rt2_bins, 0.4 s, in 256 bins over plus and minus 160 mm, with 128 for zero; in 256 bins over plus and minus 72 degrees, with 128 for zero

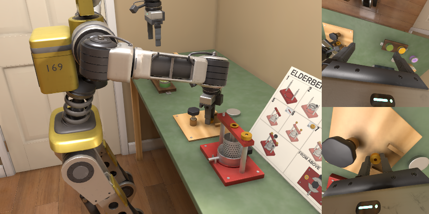R 461 -8 823, 0 0 -100, 72 69 0, 29. L 314 253 1095, 0 0 -100, 0 100 0, 110. Base. Camera 6 -936 1417, 24 85 -46, 96 -28 -3

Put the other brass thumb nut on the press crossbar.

0 127 120 163 127 129 155 212 128 128 128 128 128 128 0 128 128 128
